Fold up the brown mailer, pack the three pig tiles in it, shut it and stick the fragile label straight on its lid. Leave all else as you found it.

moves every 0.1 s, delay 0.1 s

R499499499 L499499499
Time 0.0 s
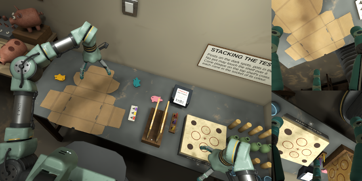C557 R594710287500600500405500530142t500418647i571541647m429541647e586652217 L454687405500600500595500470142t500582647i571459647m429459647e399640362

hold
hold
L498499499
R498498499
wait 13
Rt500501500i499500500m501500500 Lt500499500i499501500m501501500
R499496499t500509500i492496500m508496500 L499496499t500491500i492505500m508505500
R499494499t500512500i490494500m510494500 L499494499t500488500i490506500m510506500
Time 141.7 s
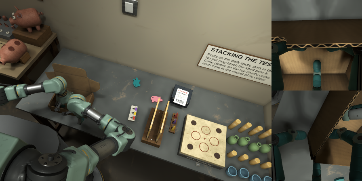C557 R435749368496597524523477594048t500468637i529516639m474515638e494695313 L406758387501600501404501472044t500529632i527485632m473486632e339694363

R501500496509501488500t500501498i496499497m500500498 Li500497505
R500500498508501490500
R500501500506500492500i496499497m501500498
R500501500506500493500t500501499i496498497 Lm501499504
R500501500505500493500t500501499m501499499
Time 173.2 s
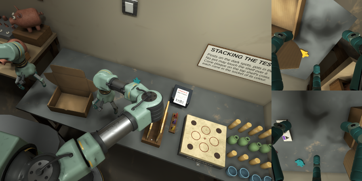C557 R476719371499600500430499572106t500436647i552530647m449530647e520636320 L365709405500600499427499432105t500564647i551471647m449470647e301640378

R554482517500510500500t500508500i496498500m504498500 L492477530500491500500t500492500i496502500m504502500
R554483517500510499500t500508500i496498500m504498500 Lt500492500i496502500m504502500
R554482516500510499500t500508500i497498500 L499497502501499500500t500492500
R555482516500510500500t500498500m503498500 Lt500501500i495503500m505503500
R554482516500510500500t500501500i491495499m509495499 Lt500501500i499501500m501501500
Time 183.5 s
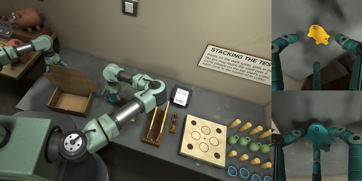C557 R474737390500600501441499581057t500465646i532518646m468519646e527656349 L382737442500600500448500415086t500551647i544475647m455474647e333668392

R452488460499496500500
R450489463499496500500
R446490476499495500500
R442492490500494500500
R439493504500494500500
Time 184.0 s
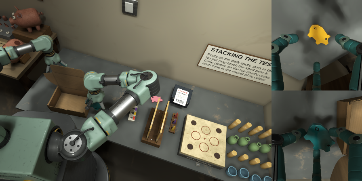C557 R451733376500600500435500576057t500465646i532518646m468519646e515651361 L382737442500600500448500415086t500551647i544475647m455474647e333668392

R438494511500494501500
R438495514500494501500
R438496513500493500500
R440501513500493500500
R444508513500494500500
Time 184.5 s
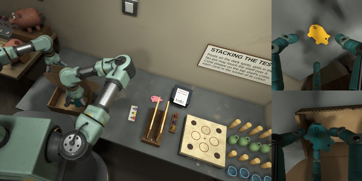C557 R425732381500600500428500570057t500465646i532518646m468519646e494649376 L382737442500600500448500415086t500551647i544475647m455474647e333668392

R459525509500496501500
R477541505
R492547501
R499541500i485494496
R501530499
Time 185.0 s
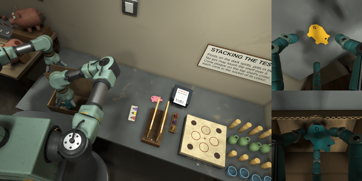C557 R411748384500600500425500566057t500465646i532518646m468519646e476663382 L382737442500600500448500415086t500551647i544475647m455474647e333668392

R501521498e500523498
R500511498e502516498
R500504499501500500500e501508499
hold
hold
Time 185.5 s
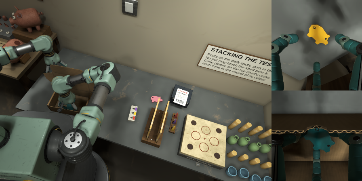C557 R411754384500600500425499566056t500465646i532518646m468519646e476669382 L382737442500600500448500415086t500551647i544475647m455474647e333668392

hold
hold
hold
L501498499
hold
hold
hold
R500499499500500500500
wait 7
Rt500507498i489495497m512495496
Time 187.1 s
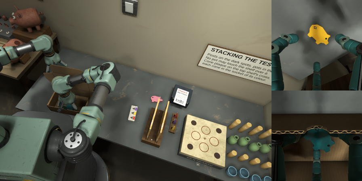C557 R411754384499600500425499566059t500464646i533519646m466519646e476669382 L382737442500600500448500415086t500551647i544475647m455474647e333668392

Rt500503499i496498499m505498499
Rt500499500i501500500m499500500
Rt500498500i502501500m498501500
Rt500497500i502502500m497501500
R500499499t500496500i503502500m497502500
Rt500495500i504503500m496502500
Rm496503500
R500497499i504502500 L500500498t500497500i497501500m503502500
R500484498m499501501 L500511498t500495500i496502500m504502500
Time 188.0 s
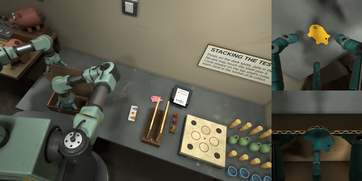C557 R411754384499600500425499566069t500458646i537521646m462522646e476668382 L382737442500600500448500415086t500551647i544475647m455474647e333668392

R502467497t500495501i504502501m497502501 L500524498i496502500m504502500
R507452495500499499500t500494500i504502500 L500533498i495503500m504502500
R514446493t500495500i503502500 L500535499i499501500m502501500
R529456488500497500500i501501500 L500530499
R545471483500495500500 L500523498t500497500i497502500m503502500
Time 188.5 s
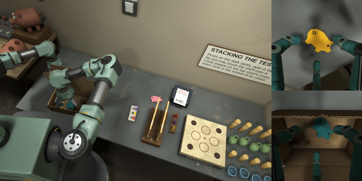C557 R416735382500600501424499565079t500452646i542524647m459524647e482652381 L382751442500600500448500415076t500547647i540477647m460477647e335677391

R557485480499493500500 L501513498t500495500i496502500m504503500
R561491479499493500500e561499468 Lt500495500m504503500
R561493479500494500500e562503462 Lt500495500i496502500m505503500
R561494480500494499500e558504458 Lt500495500i496502500m505502500
R561495487500493499500 Lt500495500i496502500m505502500
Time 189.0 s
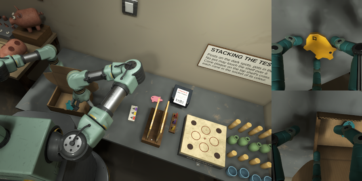C557 R443731374499600501418499557079t500452646i542524647m459524647e510650366 L382754442500600500448500415064t500540647i535480647m465480647e336680390

R561495496499492499500 Lt500494500i496503500m505503500
R559497511500490499500 Lt500498500i496503500m501501500
R555498525500489499500 Lt500498499i498501499m503502499
R552498534500488500500 Lt500493498i493504498m508505497
R550498538500488500500 Lt500489497i488507496m514508496
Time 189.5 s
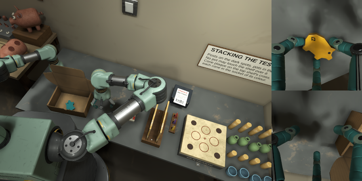C557 R470730381499600500410499543079t500452646i542524647m459524647e529653346 L382754442500600500448500415058t500537647i532481646m468481647e336680390

R549498539500488499500 Lt500487496i486508495m515509495
R549498539500488499500 Lt500488497i486508496
R549498539501488499500
R550499539501488500500
R550499538501488499500
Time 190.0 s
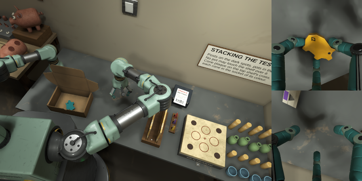C557 R493729400499600500403499526079t500452646i542524647m459524647e532656342 L382755442500600500448500415057t500536646i531482646m469481646e336680390

R551499535501487499500
R553501525501487499500
R558504512501487499500
R560507496500488499500
R560508484501488500500
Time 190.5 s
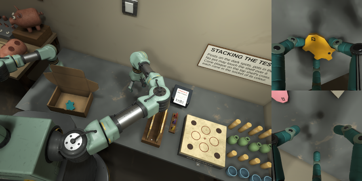C557 R518731410500600500400500506079t500452646i542524647m459524647e532660342 L382755442500600500448500415057t500536646i531482646m469481646e336679391

R558509478501488500500
R557509477501488499500
R554509478500489499500e506504488
R550508480500490499500e504505492 Lm513510496
R534504486
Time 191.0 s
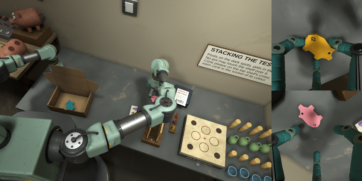C557 R543736402499600500401499490079t500452646i542524647m459524647e537663333 L382754442500600500448500415057t500536646i531482646m469481646e336679390

hold
R502498498
hold
hold
hold
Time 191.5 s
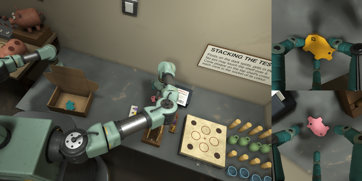C557 R549737400500600500401500486079t500452646i542524647m459524647e538664331 L382754442500600500448500415057t500537646i531482646m468482646e336680391

hold
hold
R499498500
R499498500500499500500
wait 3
R498512500i499499500m501499500 L494482502
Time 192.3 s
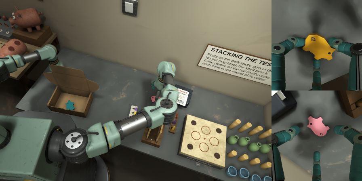C557 R549737401500600500401500485079t500452646i542524647m459524647e538664331 L382755442500600500448500415057t500537646i531482646m468482646e336680391

R498525501t500504500i494497499m506497499 L489466505
R498535501t500503501i497498500m503498500 L481450505500497500500
R499534501t500503500i496498500m504498499 L476446501500494500500
R499528500t500508499i491495499m509495498 L470444497500491500500
R499520500t500502500i498499500m502498500 L466446493500489500500
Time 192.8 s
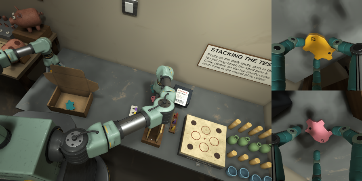C557 R549750401500600500401500485071t500456647i537522646m463522646e535670335 L376737444500600501452501412057t500537646i531482646m468482646e326668391

R499511499t500506499i494496499m506496499 L464448488499488500500
Rt500504501i501500501m503498501 L465452482499489500500e464465489
L469464468500496500500
Rt500500501i499499500m500500501 L474478454500504500500
Rt500503499i491495498m505497499 L478491443499509500500
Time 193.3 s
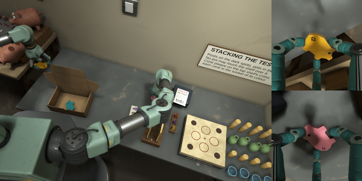C557 R549754402500600500401500485060t500462647i534520647m469518646e535671336 L362717437500600501465501406057t500537646i531482646m468482646e312655386

Rt500507498i485492496m511494497 L482496440499511500500
Rt500510497i485492496m513493495 L487501440499512500500
Ri487492496 L494504443499514500500
L503507453499517500500
Rm512495496 L512509463499519500500
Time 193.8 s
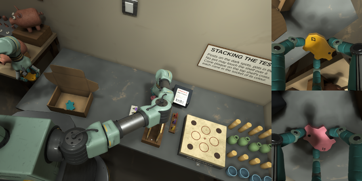C557 R549754401500600500401500485056t500463646i532518646m470516646e534672336 L356716409500600501447501415056t500537646i531482646m468482646e292653376

L519512471499521500500
Rm512496497 L524513475500522500500
L526514476500522500500
L527513476500522500500
L528512477499521500500
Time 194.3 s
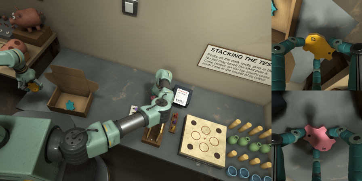C557 R549755402500600500401500485056t500463646i533518646m470516646e534672336 L365722397500600501424500435056t500537646i531482646m468482646e297657379

L531511479499520500500
L541510482500515500500e538516518
L551509484500511499500e551514520
L558507487500508499500e560509520
L560506489500507500500e562507517
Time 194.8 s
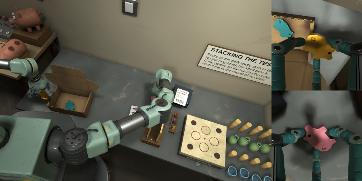C557 R549754401500600500401500485056t500463646i533518646m470516646e535672336 L385728388500600500409500459056t500537646i531482646m468482646e318663389

L559508490500507500500
L556512490500507499500
L541528492
L524542495
L509545498e512542494
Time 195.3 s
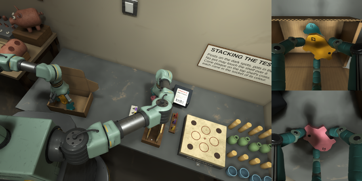C557 R549755401500600500401500485056t500463646i533518646m470516646e535672336 L410736385500600500405500468056t500537646i531482646m468482646e341671392

L502538499e505537493
L499527499
L499519499
L499510499
L499503499501500500500
